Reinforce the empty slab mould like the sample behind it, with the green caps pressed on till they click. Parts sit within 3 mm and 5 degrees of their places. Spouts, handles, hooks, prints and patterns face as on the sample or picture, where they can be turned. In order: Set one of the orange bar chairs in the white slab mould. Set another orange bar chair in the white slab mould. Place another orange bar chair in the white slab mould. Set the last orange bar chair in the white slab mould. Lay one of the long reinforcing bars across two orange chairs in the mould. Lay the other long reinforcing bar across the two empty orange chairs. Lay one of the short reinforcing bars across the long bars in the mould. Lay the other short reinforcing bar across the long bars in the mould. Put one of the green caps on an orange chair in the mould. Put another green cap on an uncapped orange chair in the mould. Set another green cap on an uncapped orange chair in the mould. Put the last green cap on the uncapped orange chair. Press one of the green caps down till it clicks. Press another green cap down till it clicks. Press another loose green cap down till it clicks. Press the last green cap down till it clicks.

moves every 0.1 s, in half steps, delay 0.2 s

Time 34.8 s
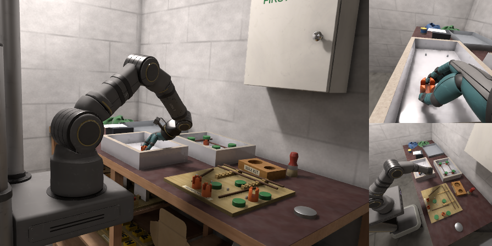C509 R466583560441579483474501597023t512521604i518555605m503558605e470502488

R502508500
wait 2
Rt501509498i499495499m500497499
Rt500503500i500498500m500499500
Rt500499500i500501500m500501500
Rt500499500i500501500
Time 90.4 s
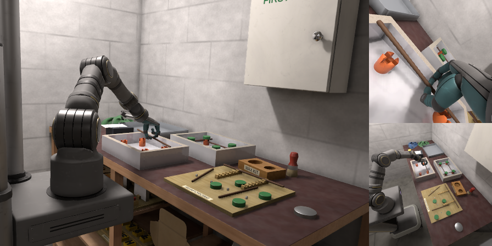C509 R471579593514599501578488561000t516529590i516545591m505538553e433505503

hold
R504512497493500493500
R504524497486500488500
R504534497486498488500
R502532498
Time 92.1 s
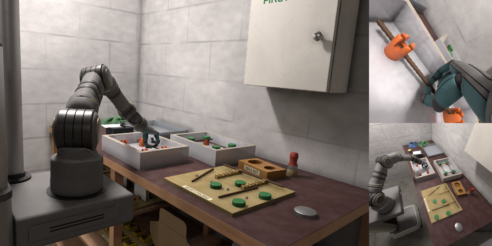C509 R472589593520598495577488562000t516529590i516545591m505538553e431512507

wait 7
Rt499504498i500497499
hold
hold
hold
hold
hold
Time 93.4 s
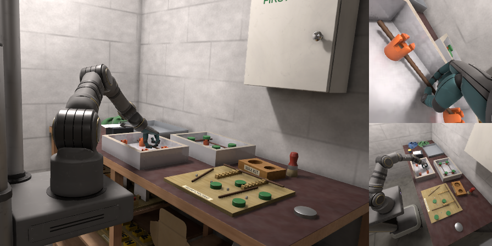C509 R472589593520598495577488562000t514529589i516545592m505538553e431512507

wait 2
Rt501503499
Rt500501500i500499500
Rt500499500i500501500
Rt500499500
Rt500498500i500502500
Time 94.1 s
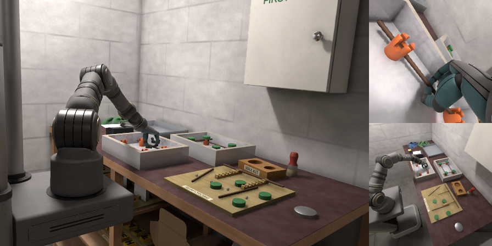C509 R472589593520598495577488562000t515529590i516545592m505538553e431512507

Rt500498500i500502500
Rt499495501i499505500
Rt500495501i499507500m500499504
Rt500498500m500499506
Rm500499506
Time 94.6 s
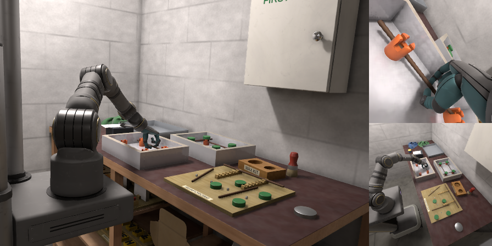C509 R472589593520598495577488562006t514525590i515550592m505537553e431512507

R500498500t500501500m500500505
R500484500
R502466500
R502436500m500500501
R506412497
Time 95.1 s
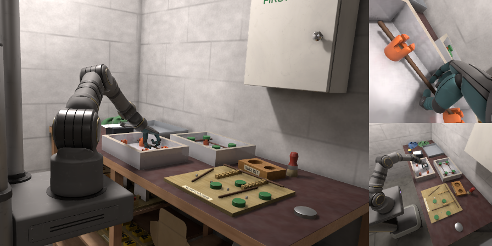C509 R472588593520598495577488563009t514524590i515554592m505536561e431512507

R521398484
R542396466
R571412444
R594432426500502502500
R610456414501500504500
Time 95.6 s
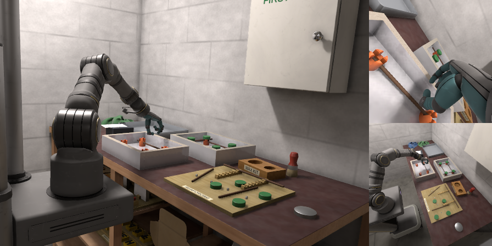C509 R475571590520598495577488562009t514524590i515554592m505536562e433504502

R617474409501500506500
R621486408
R621494406501500506500
R621496406
R621498406501500506500
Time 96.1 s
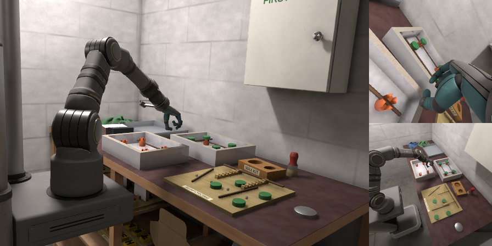C509 R497563574517598496577489563009t514524590i515554592m505536562e441492491

R621498406
R621500406501502504500
R623500406501502504500
R621500406501500506500
R623498406
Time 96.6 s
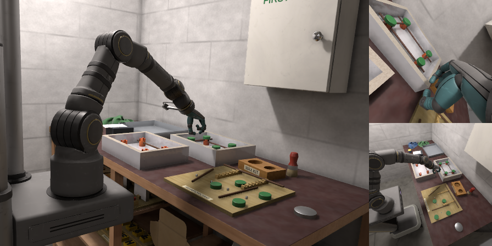C509 R520563556514599496578491562009t514524590i515554592m505536562e450488482

R621498406503500506500
R621502406
R621510406501500504500
R619524409501500504500
R616538411501500504500
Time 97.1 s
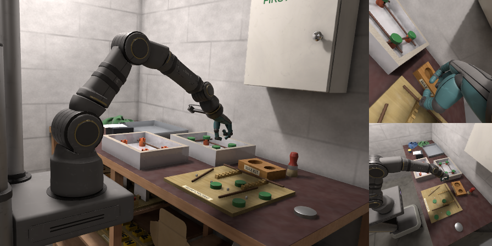C509 R544564538511599497578493562009t514524590i515554592m505536562e464488474

R598558423
R578574439502500502500
R552578460
R528568476
R512546490
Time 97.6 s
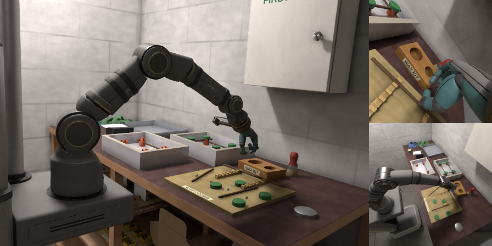C509 R564573522508600498578495562009t514524590i515554592m505536562e479496467

hold
hold
hold
hold
hold
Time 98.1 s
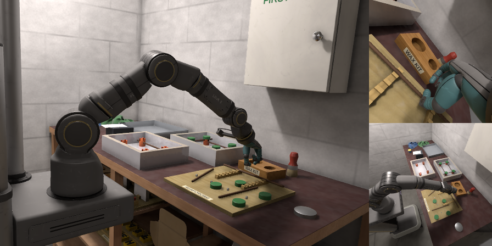C509 R566581520509600498578495562009t514524590i515554592m505536562e484500466

hold
hold
R500500502
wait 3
R498516500
R498532500
R498544500
R500546500
R500540500
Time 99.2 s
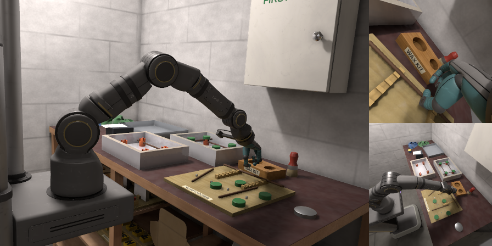C509 R566583521509600498578495562009t514524590i515554592m505536562e484501466

R500534500
R500520500
hold
hold
hold
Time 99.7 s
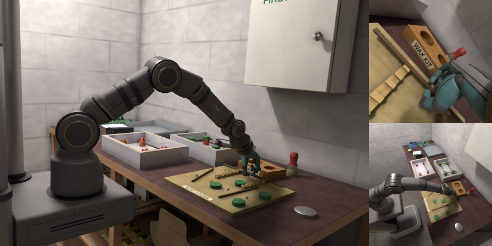C509 R566590521508600498578495562009t514524590i515554592m505536562e486505468

Rt500503500i500497500
Rt501505500i501494500
hold
Rt500503500i501494500
Ri501494500
Ri501494499
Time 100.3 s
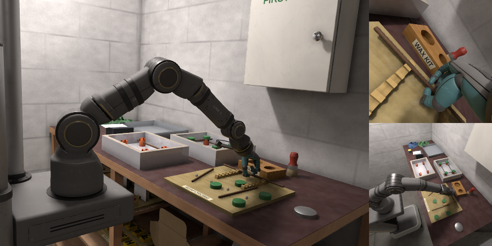C509 R566591521508600498578495562003t515528590i515550592m505536562e486505468

Rt500499500i500499499
Rt500502498i500498497m500500499
Rt501503497i500497497m500500497
Rt501505498i501495498
Rm500500497
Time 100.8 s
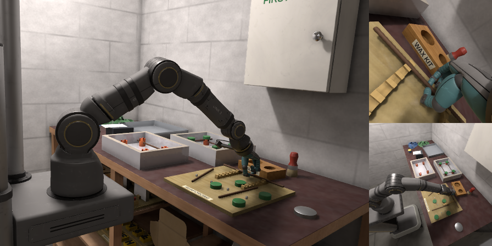C509 R566591521508600498578495562000t515528591i516546592m505536562e486505468

Rm500500497
hold
Rm500500497
hold
R500494500
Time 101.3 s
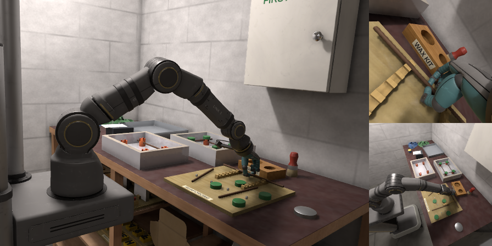C509 R566591521508600498578495562000t515529590i516545592m505536556e486505468

R500484498m500501498
R500470498
R500452498
R500434500
R496412503
R481400510
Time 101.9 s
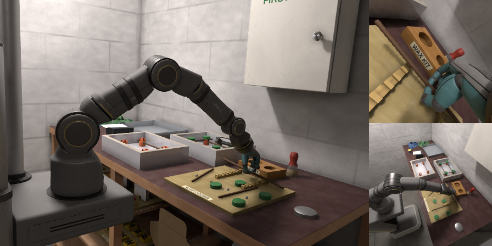C509 R566587521508600498578495562000t515529590i516545592m505537554e485503467

R457392522498500500500
R427400536498500502500
R401418549
R385440558499500504500
R374462564497500505500
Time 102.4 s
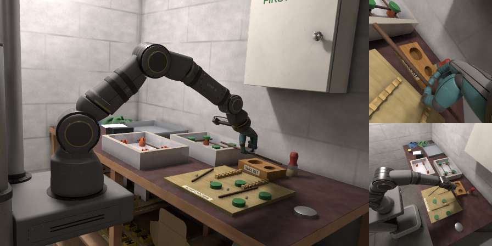C509 R561569523509600498578495562000t515529590i516545592m505537554e477494466

R368478567
R366490568
R364496568496500503500
R364498568
R366500568497500505500
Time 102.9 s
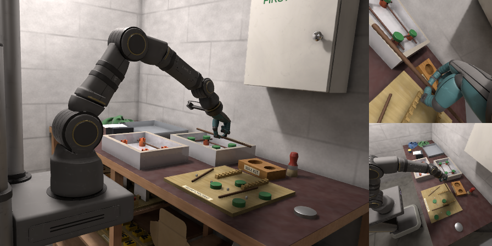C509 R536561536506600496578497562000t515529590i516545592m505537554e461485470

R366500568
R366498568499500504500
R364500566497500505500
R366498566
R366498568497500505500
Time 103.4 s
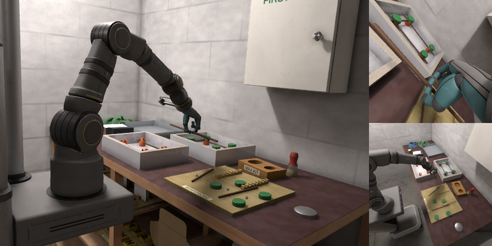C509 R509561549505600494578500562000t515529590i516545592m505537554e449483473

R366500568e476508527
R366502568499500504500e478514533
R366508568499500504500
R366514568
R373528562499498504500
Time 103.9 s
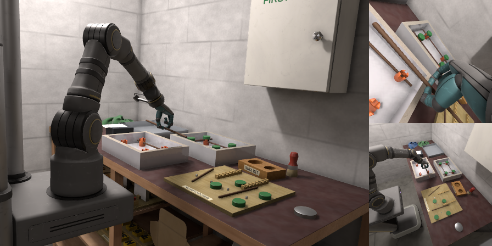C509 R483561563502600493578503562000t515529590i516545592m505537554e443483478

R386544556498500502500
R407558546498500502500
R431568533
R457566522
R478556510
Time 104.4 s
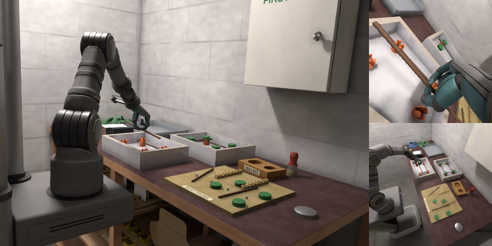C509 R458567575500600491578505562000t515529590i516545592m505537554e437489488

R493540503
R498522500
hold
hold
hold
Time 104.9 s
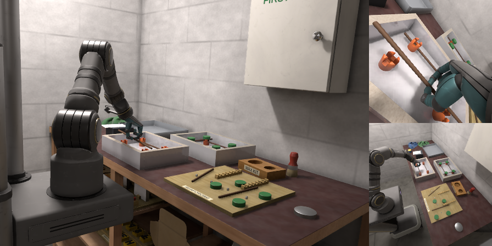C509 R452578578500600491578506562000t515529590i516545592m505537554e435494493

hold
hold
hold
R504498497
hold
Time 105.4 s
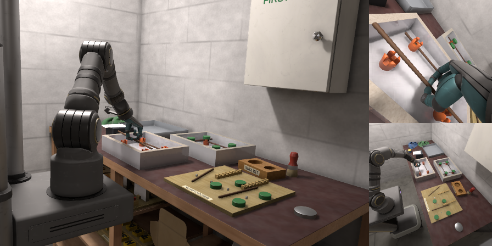C509 R452578578500600491578505562000t515529590i516545592m505537554e435494493

hold
hold
hold
R502512500493504495500
R502524502488506490500
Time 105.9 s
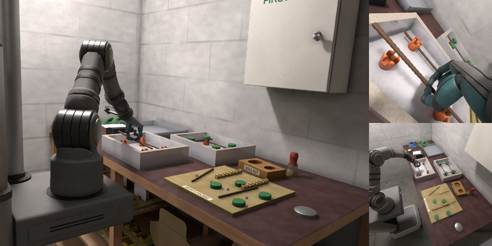C509 R453578578500600491578505562000t515529590i516545592m505537554e435494493

R502534502
R502534500
R504530497
R502530498
R502528500
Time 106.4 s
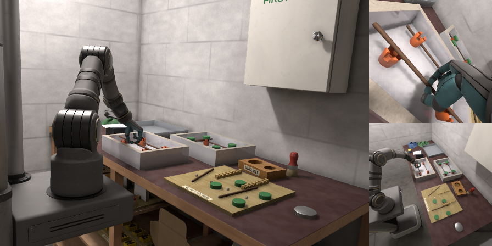C509 R453582578504599486580505560000t515529590i516545592m505537554e434498497

R502526500
R502518500
hold
hold
hold
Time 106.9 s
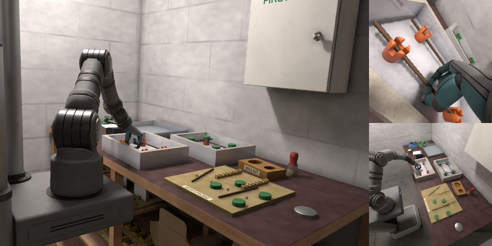C509 R453588578504599486580505560000t515529590i516545592m505537554e433500499

Rt501503499i500497498
Rt500501500i500499500
Rt500499500i500501500
Rt500499500i500501500
Rt500498500i500502500
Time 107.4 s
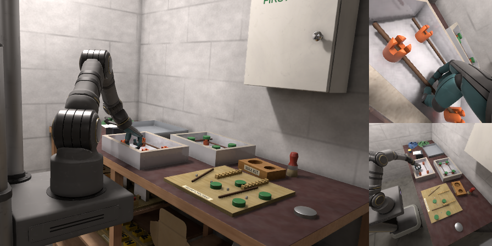C509 R453589578504599486580505560000t515529590i516546592m505537554e433500499

Rt500497500i500503500
Rt500494500i500507500m500500501
Ri499507499m500499505
Rt500498500m500500505
Rt500501500m500500505
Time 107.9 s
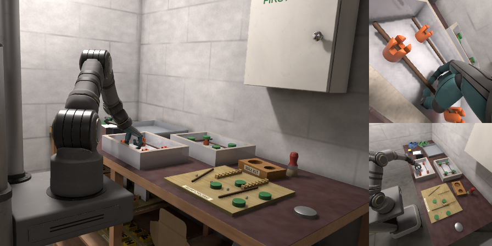C509 R453589578504599486580505560008t515524590i516551592m505537554e433500499

R502496498m500500504
R502482498m500500503
R502460500m500500502
R500428500
R500398500m500500501
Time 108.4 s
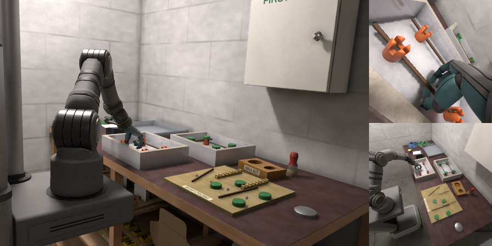C509 R453587578504599486580505560009t515524590i515555591m505537561e433500499

R500372498
R502358498
R509350492500494500500
R518350487500486498500
R530360474500472498500
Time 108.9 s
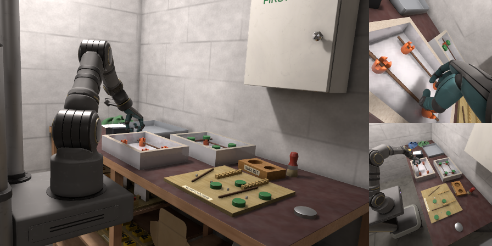C509 R453566578504599486580505560009t515524590i515555591m505537562e434493492

R542378464500460498500
R554400453502452498500
R563420446502448498500
R572440440502448498500
R577456435502446498500
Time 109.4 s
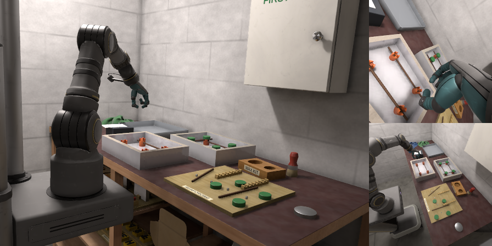C509 R460541572508599488565504576009t515524590i515555591m505537562e438484480

R581470432502446498500
R585480429502446498500
R585490429502448498500
R586494429502448498500
R586498429502448498500
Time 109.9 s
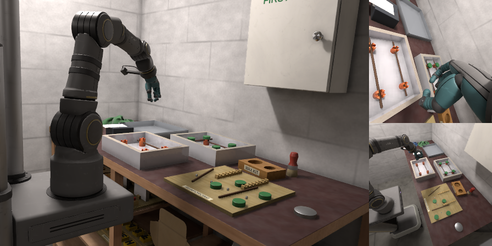C509 R475534559513599493533502594009t515524590i515555591m505537562e441478463

R586498429502446498500
R587498431502446498500
R585498431502444498500
R585502431504446497500
R585506431504446497500
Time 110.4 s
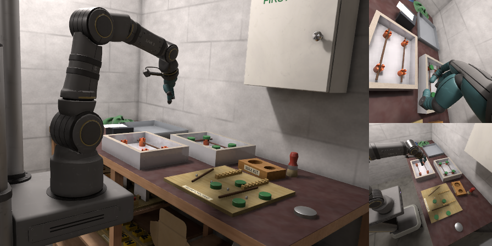C509 R492533546516599499499501600009t515524590i515555591m505537562e442477457

R585518431504446497500
R581530432502446498500
R578546437502446498500
R571558442502446498500
R562572450502446498500
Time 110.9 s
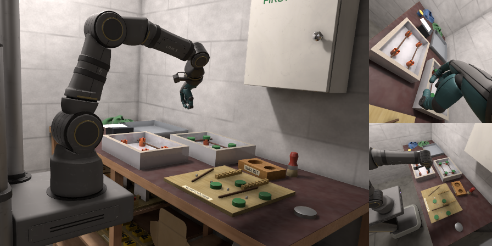C509 R508536532516599507463500593009t515524590i515555591m505537562e449479460

R553582456502446498500
R544592463502446498500
R537600469502448498500
R530612476502448498500
R525620479502450498500
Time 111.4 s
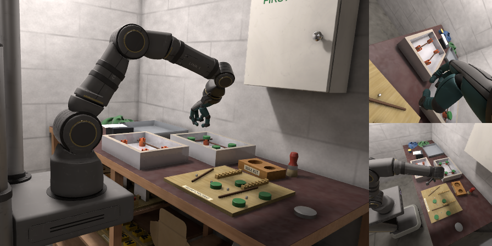C509 R519551523514598513432499573009t515524590i515555591m505537562e464485465

R517626485502460498500
R512620490502472498500
R507602493500484498500
R504576497
R502546498
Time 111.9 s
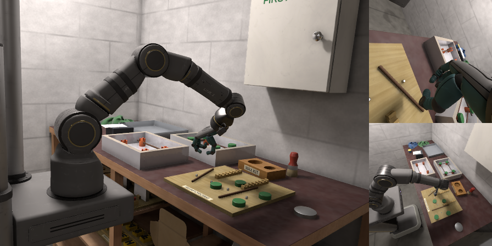C509 R523575520510598518414500551009t515524590i515555591m505537562e477496470

hold
hold
hold
hold
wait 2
R498500500
